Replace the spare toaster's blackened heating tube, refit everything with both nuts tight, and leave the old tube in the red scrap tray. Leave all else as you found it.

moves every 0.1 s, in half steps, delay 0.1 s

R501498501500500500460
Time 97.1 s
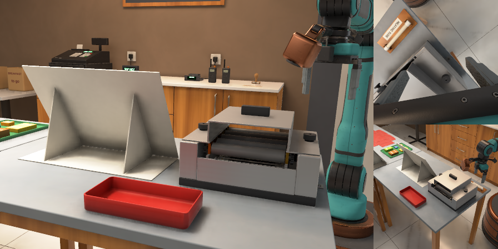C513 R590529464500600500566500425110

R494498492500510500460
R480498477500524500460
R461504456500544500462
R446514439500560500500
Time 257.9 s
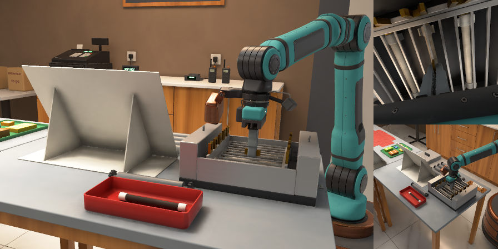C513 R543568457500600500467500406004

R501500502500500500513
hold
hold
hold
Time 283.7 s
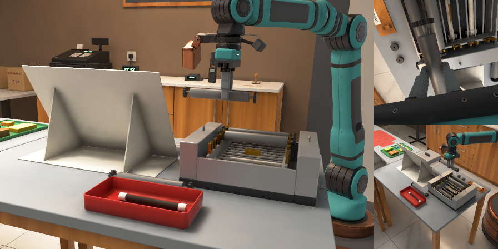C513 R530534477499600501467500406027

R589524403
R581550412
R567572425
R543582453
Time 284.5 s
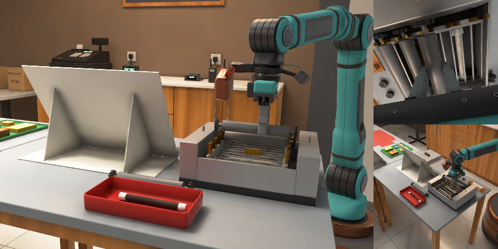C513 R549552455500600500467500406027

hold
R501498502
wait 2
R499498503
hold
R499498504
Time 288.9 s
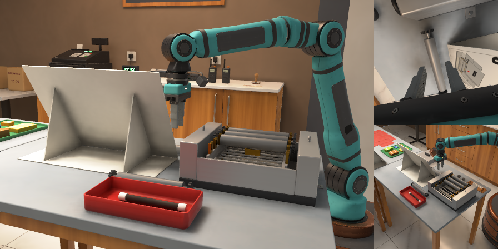C513 R494560501501600500467500406037

R496544506501498502500
hold
hold
hold
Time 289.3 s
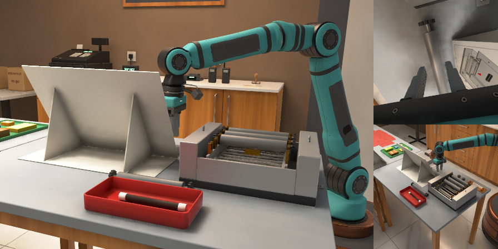C513 R491570504500600500468500405037

hold
hold
hold
R503496497
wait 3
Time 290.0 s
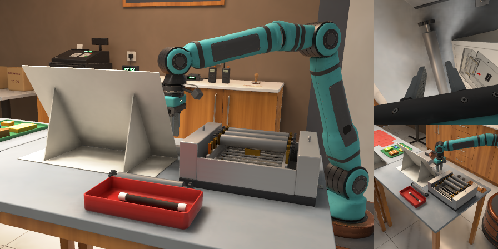C513 R491569504500600500468500405037

R504514499
R504530501500502500500
R503546501
R503546501
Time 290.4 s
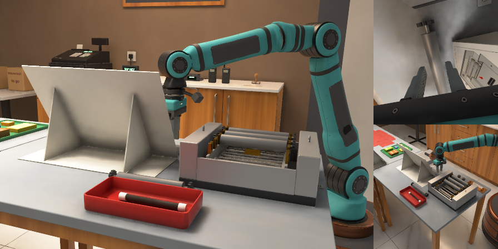C513 R491573504500600500467500406037

R502540499
R504528499
R502516499
hold
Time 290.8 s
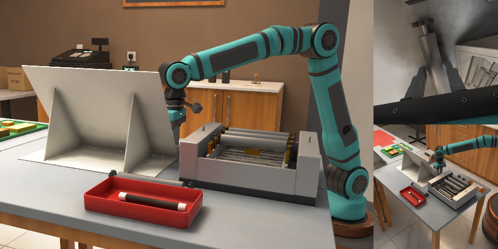C513 R491580504500600500467500406037

hold
R503496501500500500463
hold
hold
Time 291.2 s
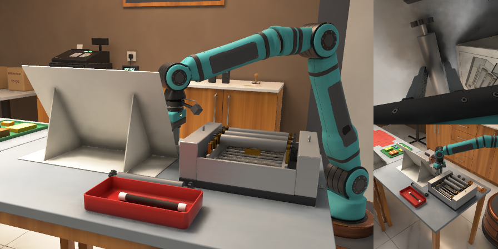C513 R491581504500600500467500406033

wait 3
R504474499
R504446499
R504408499
R506384498
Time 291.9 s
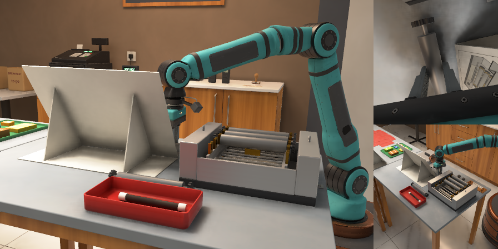C513 R491577504500600500467500406027

R511370490
R519368481
R534378463
R551394446
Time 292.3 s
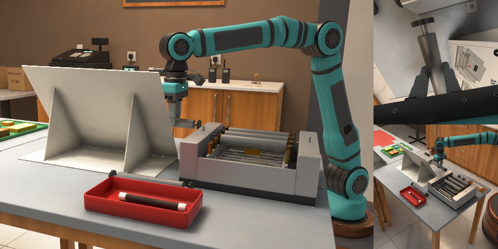C513 R492559503500600500467500406027

R571426424
R583456411
R591478402
R592488400
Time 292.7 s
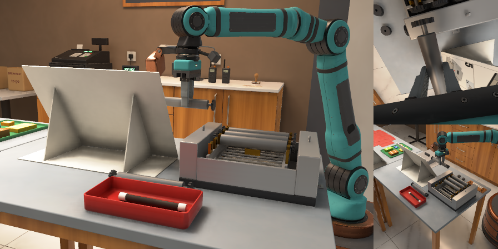C513 R503542491500600500467500406027

R592488400
R592488400
R592488400
R594490399
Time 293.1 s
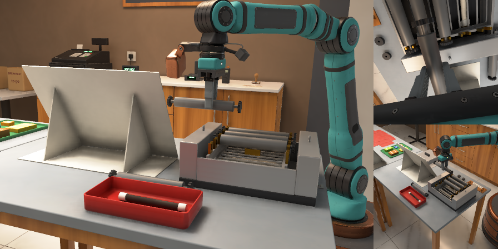C513 R519540473500600500467500406027

R594492399
R591498402
R583522411
R571548424
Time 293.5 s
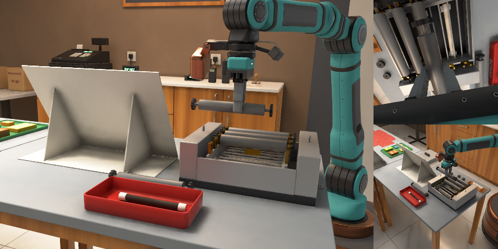C513 R533539457500600501467500406027

R546568450
R524568477
R507548495
hold
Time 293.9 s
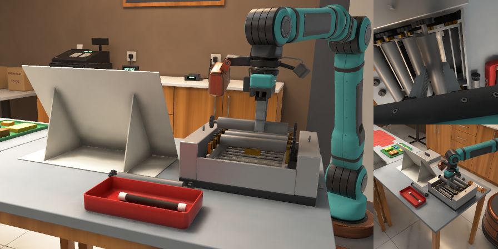C513 R545549444500600501467501406027

hold
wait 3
R499498503
R499498504
hold
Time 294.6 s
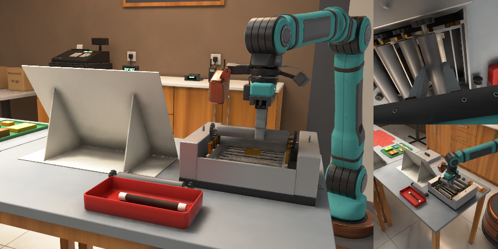C513 R545552444500600500467500406027

hold
hold
R500512500
R500526500
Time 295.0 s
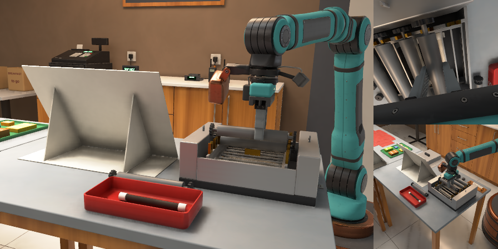C513 R545553444500600500467500406027

R501538502
R501536502
R501526504
R501518502
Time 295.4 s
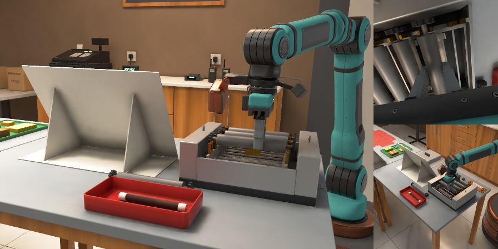C513 R544559444500600500467500406027

hold
hold
hold
R501498502500498500510
hold
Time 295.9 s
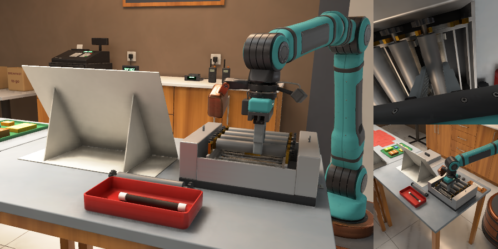C513 R544561444500600500467500406027

hold
hold
hold
hold
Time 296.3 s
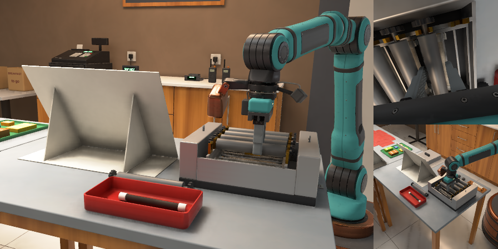C513 R544561444500600500468500405037

R501470502
R497440499
R483408489
R463400477
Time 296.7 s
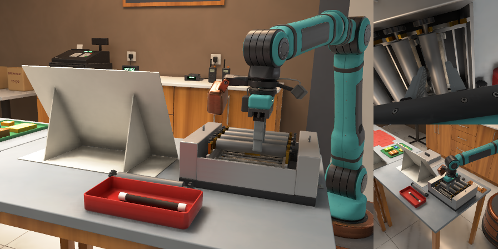C513 R544557444500600500468500405037

R433412459
R410432448
R394454443
R387466448
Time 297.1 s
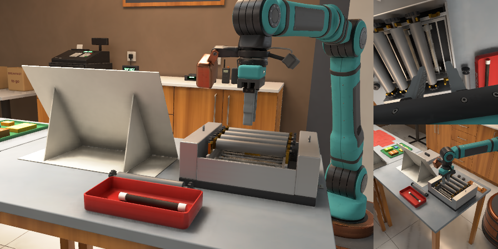C513 R534542438500600500468500405037

R381470460
R377470474
R373472493
R373482505
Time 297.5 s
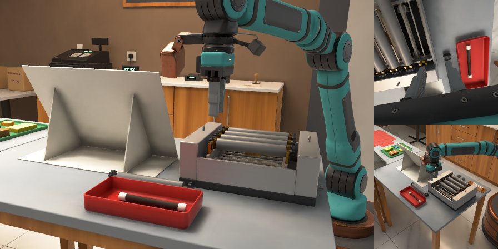C513 R514536430500600500468500405037

R382512515
R396550516
R424588513
R449610511
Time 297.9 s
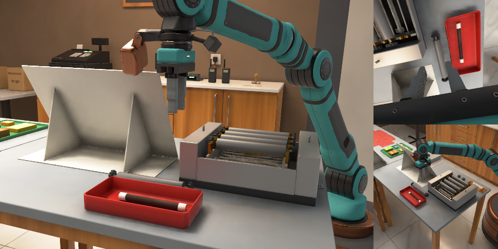C513 R492537431501600500468500405037

R475622506
R485622505
R492606503
R498582501
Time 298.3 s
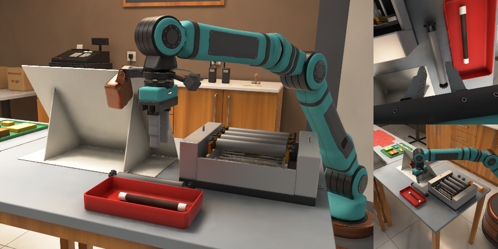C513 R485558432501600500468501405037

R501548502
hold
hold
hold
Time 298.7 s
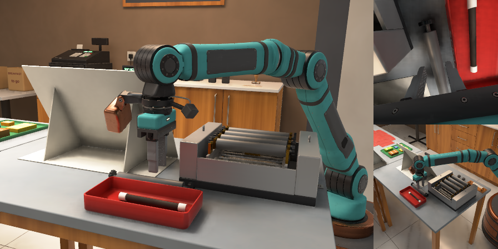C513 R485570433501600500468500405037

R502496499
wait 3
R504496499
hold
hold
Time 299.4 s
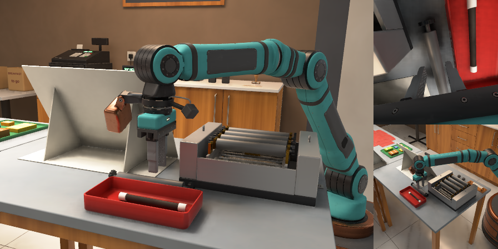C513 R485569432500600500468500405037

hold
R501514502
R501530502
R501546502
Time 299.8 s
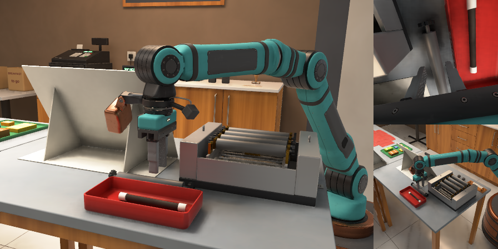C513 R485571432500600500468500405037

R503546501
R503538501
R503528501
R503516501
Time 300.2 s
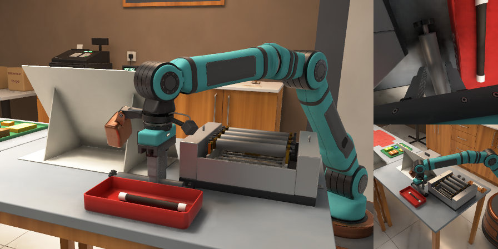C513 R485579432500600500468500405037

hold
hold
R503496501500502500463
hold
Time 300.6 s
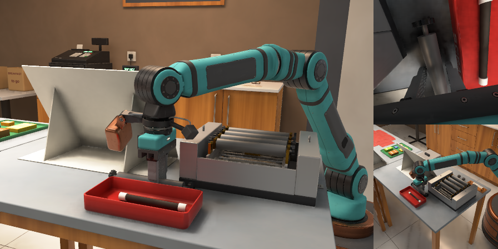C513 R485581432500600500468500405037

hold
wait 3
R501474502
R501448502
R503412501
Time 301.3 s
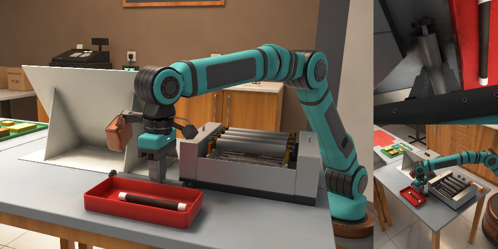C513 R485580432501600500467500406027

R504386501
R508372499
R515366501
R526368501
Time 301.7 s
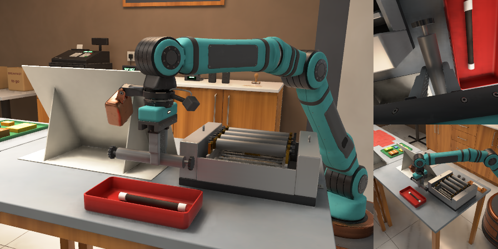C513 R485562432500600500467500406027

R539370501
R558380501
R579396502
R603428502
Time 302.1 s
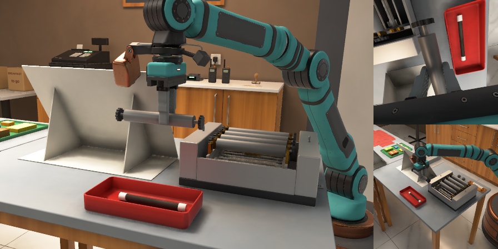C513 R491540432500600500467500406027

R620458503
R628492504
R630514503
R628532504
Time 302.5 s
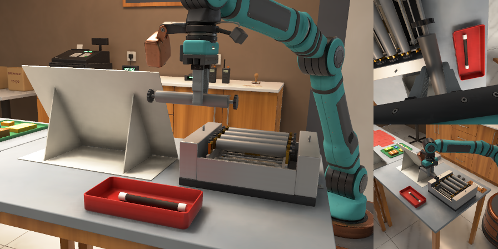C513 R511531433500600500467500406027

R624544503
R614558505
R597572504
R565578503
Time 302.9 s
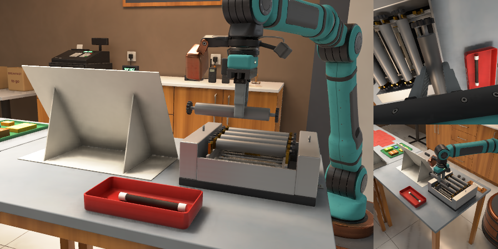C513 R530537433500600500467500406027

R533572503
R510546503
hold
hold
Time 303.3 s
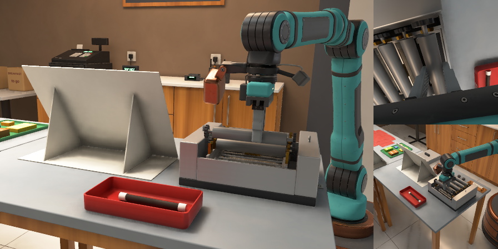C513 R541552433501600500467501406027

hold
hold
hold
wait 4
R499512503
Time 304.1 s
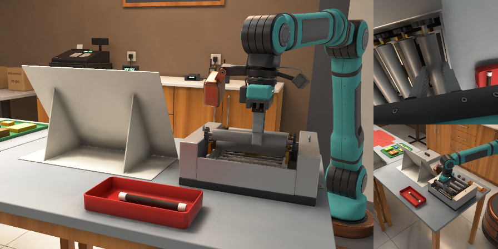C513 R541553433500600500467500406027

R499528503
R499540503
R501536502
R501526502
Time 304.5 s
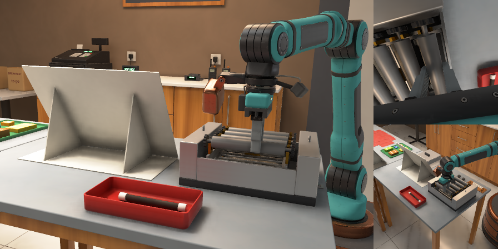C513 R541558433501600500467501406027

R501516502
R501506502
hold
hold
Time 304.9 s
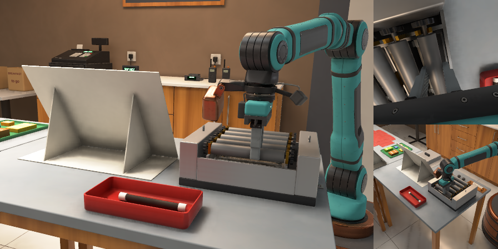C513 R541561433500600500467500406027

R501498502500498500510
hold
hold
hold
hold
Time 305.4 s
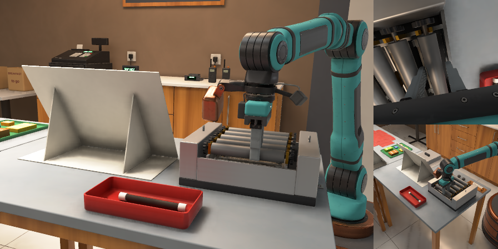C513 R541561433501600500468501405037

hold
R501470502
R499438504
R486408520
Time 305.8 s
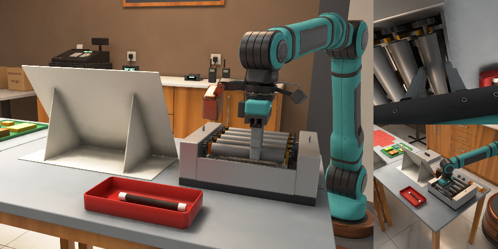C513 R541561433501600500468501405037

R469402538
R443416564
R426438582
R416462594
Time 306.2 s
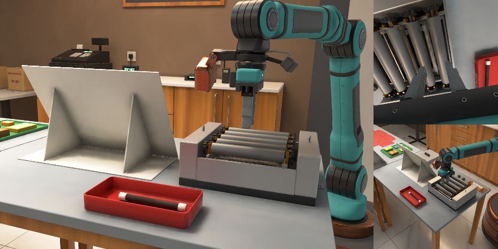C513 R534543441500600500468500405037

R413478597
R411488598
R411496598
R410502598
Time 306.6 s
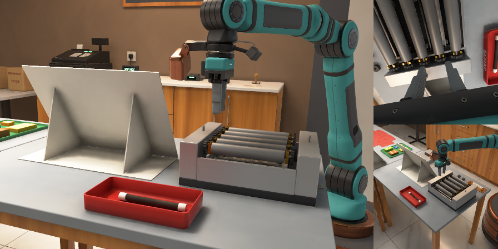C513 R518539458501600500468500405037

R411506600
R411508600
R413510599
R412510597
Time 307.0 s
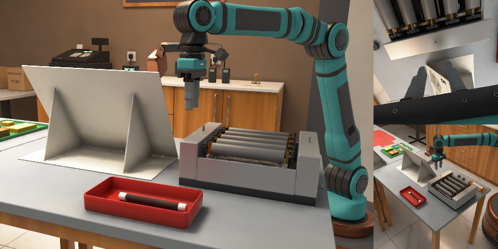C513 R502541475501600500468500405037

R412512597501500502500
R412510597
R412510597
R412510597
